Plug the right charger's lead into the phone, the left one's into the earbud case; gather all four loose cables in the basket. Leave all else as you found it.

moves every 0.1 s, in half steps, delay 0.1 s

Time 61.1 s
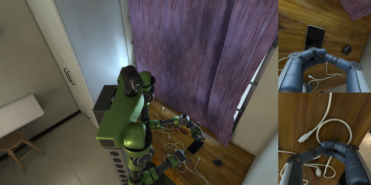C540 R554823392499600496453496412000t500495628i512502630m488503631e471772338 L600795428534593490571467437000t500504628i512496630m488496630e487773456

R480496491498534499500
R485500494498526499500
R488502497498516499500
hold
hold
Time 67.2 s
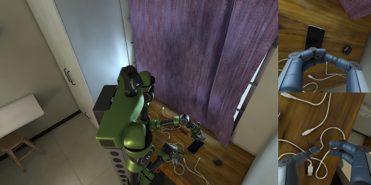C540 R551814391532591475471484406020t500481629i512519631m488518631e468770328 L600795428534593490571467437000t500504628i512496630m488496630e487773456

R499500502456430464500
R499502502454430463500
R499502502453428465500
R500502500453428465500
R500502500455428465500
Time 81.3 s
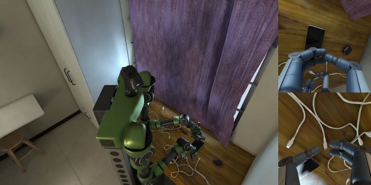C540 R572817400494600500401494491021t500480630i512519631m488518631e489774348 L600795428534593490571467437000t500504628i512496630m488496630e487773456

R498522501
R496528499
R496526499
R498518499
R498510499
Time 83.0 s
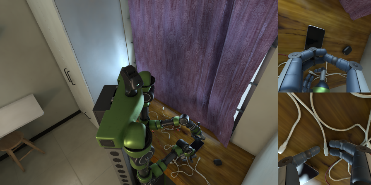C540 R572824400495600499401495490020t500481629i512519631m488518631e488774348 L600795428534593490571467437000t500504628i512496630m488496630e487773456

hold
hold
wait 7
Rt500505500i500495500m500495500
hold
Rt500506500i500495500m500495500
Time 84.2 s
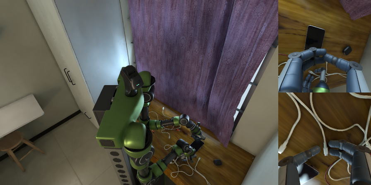C540 R572824400494600499401494490017t500482630i512516631m488516631e489774348 L600795428534593490571467437000t500504628i512496630m488496630e487773456

Rt500505500i500495500m500495500
Rt500505500i500495500m500495500
Rt500505500i500495500m500495500
Rt500505500i500495500m500495500
R498500499t500501500i500495500m500499500
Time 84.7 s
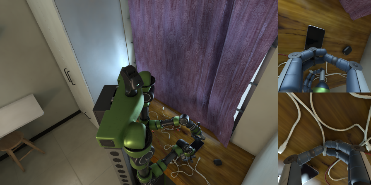C540 R572824400494600499401494490002t500490630i512509631m488510631e489774348 L600795428534593490571467437000t500504628i512496630m488496630e487773456

R498502499t500504497i500498498m500496497
hold
Rt500505497i500497498m500496498
R498502499500498500500m500495498
Rt500505498m500494498
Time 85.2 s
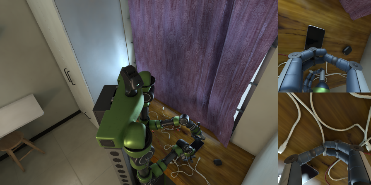C540 R572824400494600499401494490001t500491629i512508630m488510631e489774348 L600795428534593490571467437000t500504628i512496630m488496630e487773456

Rt500506497i500496498m500494497
Ri500495498m500493497
Rt500507496i500495497
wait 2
Rt500508495i500494497m500492496
hold
Rt500509494i500493496m500491495
hold
Rt500510494i500492496m500490495
hold
Rt500511493i500491495m500489494
hold
Rt500512492
hold
Rt500513491i500490494m500488493
hold
Rt500514490m500487492
Ri500489493
hold
Rt500515489i500488493m500486492
hold
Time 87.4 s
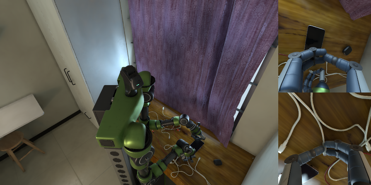C540 R572824400494600499401494489000t500491629i512508631m488510631e489774348 L600795428534593490571467437000t500504628i512496630m488496630e487773456

Rt500516488m500485491
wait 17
R498490499 L498502499499504502500
R498476499500502500500 L498506499499508502500
R498460501501510498500 L499514498498514506500
R498452506501518498500 L499524498497522510500
R497456510501534498500 L499534498496532514500
R498466516500550500500 L499542498494540515500
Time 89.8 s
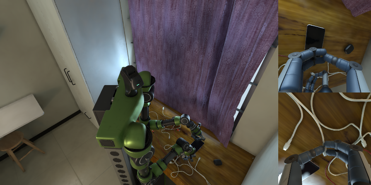C540 R572819400495600499400495494000t500491629i512507631m488510631e489774348 L600798427531594487567469433000t500504628i512496630m488496630e488773456

R499486518500566500500 L499550496492546516500
R500504523500576500500 L499554496490550516500
R500514523500582500500 L499552496488550515500
R498518522500582500500 L499548496486548513500
R499516520500576500500 L499540496487540511500
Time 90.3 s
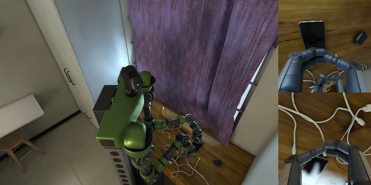C540 R572816404495600502408495538000t500491629i512507631m488510631e494773353 L600808426514596475546471416000t500504628i512496630m488496630e499774455

R499514518500566500500 L499532498490532508500
R498510514500550500500 L497522497493522504500
R499506510500534500500 L497514497495516503500
hold
R498500501499508502500
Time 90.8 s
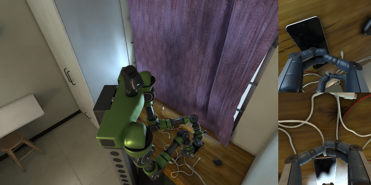C540 R572819408497600504433495574000t500491629i512507631m488510631e500771359 L599815426502594466529467410000t500504628i512496630m488496630e507773456

hold
hold
hold
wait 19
R500502500 L498504499
R502504501 L498510499
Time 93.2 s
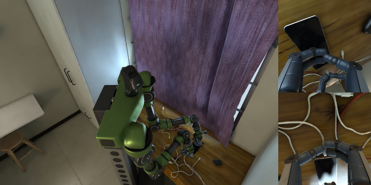C540 R572820408496600504435494576000t500491629i512507631m488510631e501771360 L599815425501594466527467410000t500504628i512496630m488496630e508773456

R504508501 L498520499
R505512503 L496528499500498500500
R507514504501498498500 L497532497
R507514504 L497534497500498500500
R505512503 L497528497
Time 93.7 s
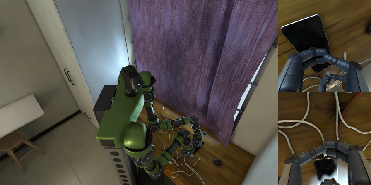C540 R573822409496600504435494576000t500491629i512507631m488510631e501771361 L599819425501594466528467410000t500504628i512496630m488496630e507773456

R504508501 L496522499
hold
hold
R500500500502500501500 Lt500499500
R500500500 Lt500499500
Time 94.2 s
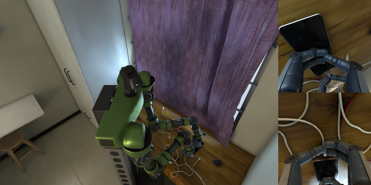C540 R574823409497600504434495575000t500491629i512507631m488510631e502771361 L599821426502594467528468410000t500505628i512498628m488497630e507773456

Lt500500499i500497502
Lt500500499
Lt500501500
hold
R502498499
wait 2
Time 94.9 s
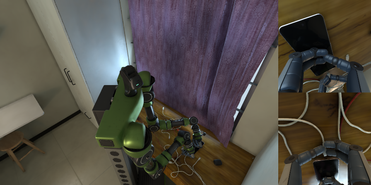C540 R574823409496600505434494575000t500491629i512507631m488510631e502771361 L599822426502595467528468410000t500505627i512499628m488497629e507773456

hold
L497518497i500496502
L497522497
L497528497i500496503
L497530495
L497532495t500501500i500495503
L497532495
L497534495
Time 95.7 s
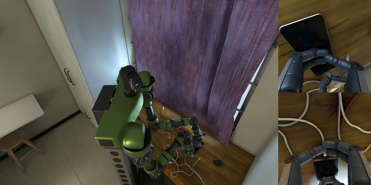C540 R574823409497600505434494575000t500491629i512507631m488510631e502771361 L599822426502595468528468409000t500506627i512499627m488498629e507773456

hold
Li500494504
hold
Lt500501501
hold
Li500493504
R506502502500502500500
R507502504500506500500 L497534495
R511504507500508500500
R512502509 L497534495493500502500t500501501
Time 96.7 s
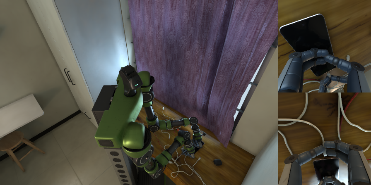C540 R574823409497600505436494576000t500491629i512507631m488510631e502771361 L599822426502595468528469409000t500507627i512500626m488498628e507773456

R512502509
R511502507
R511502507
R511500505 Lt500502501i500492505
R511500507
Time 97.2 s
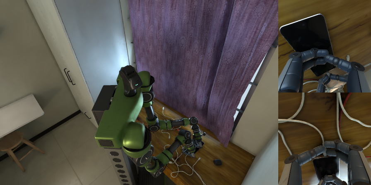C540 R576823411497600505437494578000t500491629i512507631m488510631e504770363 L599822426502595468529469409000t500507627i512500626m488498628e507773456

R514500508
R514500508
R514500508
hold
L493536494
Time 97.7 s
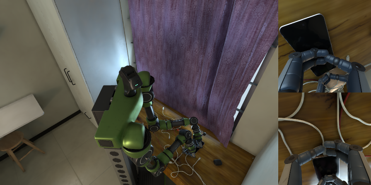C540 R577824411497600505437494578000t500491629i512507631m488510631e505770364 L600822426502595468528469409000t500508627i512500626m488498628e508773456

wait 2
R512500509
R514500510
R514500510500500500500
R515500512
hold
R515500512 L493538494
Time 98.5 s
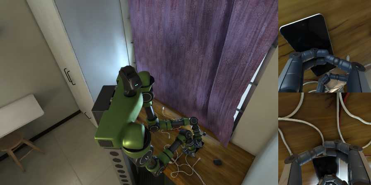C540 R577824412496600504438494578000t500491629i512507631m488509631e506769364 L600822426503595468528469409000t500508627i512500626m488498627e508773456

hold
hold
hold
R507500504
R504500501
R500500500
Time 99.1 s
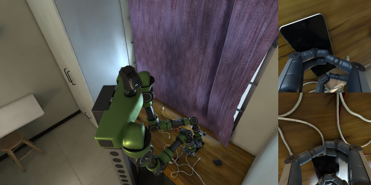C540 R578824412496600505438494578000t500491629i512507631m488509631e506769365 L600822426503595468528469409000t500508627i512500626m488499627e508773456

R499500498
hold
R499500498
hold
hold
R501500498t500509494i500494496m500493496
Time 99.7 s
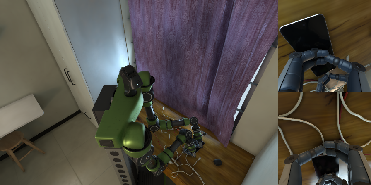C540 R578823412497600505437494578000t500491629i512507631m488509631e506769365 L600822426502595468529469409000t500508627i512500625m488499627e508773456

R502502499t500500499i500499500m500499500
Rt500498500i500502500m500501500
Rt500497500i500503500m500503500
Rt500496500i500505500m500505500 L491534494
R502500499t500492500i500510500m500509500 L491528494
R502496501t500491500i500510500m500508500 L491516494
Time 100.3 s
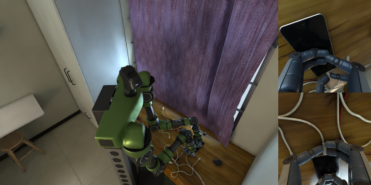C540 R578823412497600505437494578005t500488629i512510631m488512631e506769365 L600822426502595468528469409000t500508627i512500625m488499627e508773456

R502492501 L491500494
R500478500 L491478494
R498464499 L493454496
R496446499 L495428497t500496498i500498501m500502499
R496438499 L496416499t500489493i500507496m500507496
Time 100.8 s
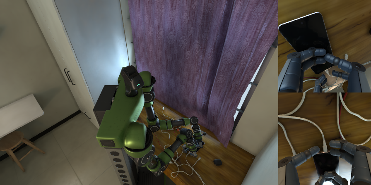C540 R578821412496600505437494578023t500479629i512519631m488519631e506769365 L599819425501594467529468410000t500509628i512493630m488497629e507773456

R498452499 L496436499t500484488i500513492m500512493
Lt500488491m500510494
R499492498 Lt500494496i500505497m500506496
Lt500499499i500501500m500502499
Lt500502502i500498502m500499501
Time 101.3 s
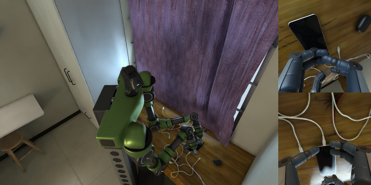C540 R578812412497600505437494578023t500479629i512519631m488520631e507769365 L599808425501594466529467410000t500502624i512498627m488500628e508773456

Lt500505504i500496503m500496502
Lt500504503
hold
R496502499 L499500498
Lt500494496i500505497m500505497
